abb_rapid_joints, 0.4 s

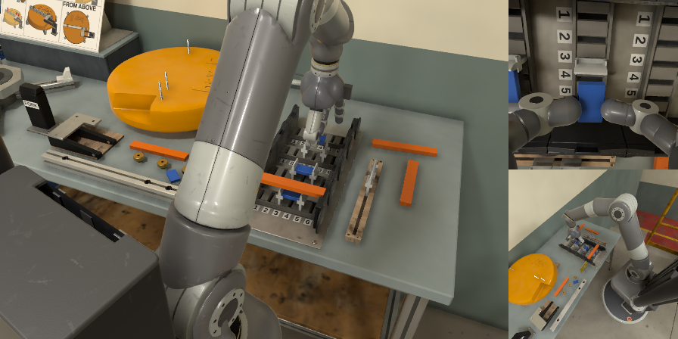R joints 0 25 16 95 -26 69 -16, 611 116 76, 2 1 -100, 97 25 2, 16, tips 0 -23 158, 30 100 174, 0 17 160, -30 100 173. Torso joints 654. Base. Camera -173 -279 672, 62 47 -63, 60 -80 0
MoveAbsJ [0.4,25.3,15.6,95.3,-26.5,69.4,-16.0], vmax, fine, tool0;
g_MoveTo 16.2;
Set_thumb [0.0,-22.5,157.9];
Set_index [30.3,100.3,173.9];
Set_middle [0.0,17.0,160.3];
Set_ring [-30.3,100.4,173.2];
Set_torso [653.6];
Set_base [0.0,0.0,0.0];

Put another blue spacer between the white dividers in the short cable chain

MoveAbsJ [-0.9,25.6,14.9,96.0,-27.7,68.2,-13.6], vmax, fine, tool0;
g_MoveTo 1.5;
Set_thumb [0.0,-19.1,157.0];
Set_index [30.3,100.2,174.0];
Set_middle [0.0,11.8,158.1];
Set_ring [-30.3,100.2,173.0];
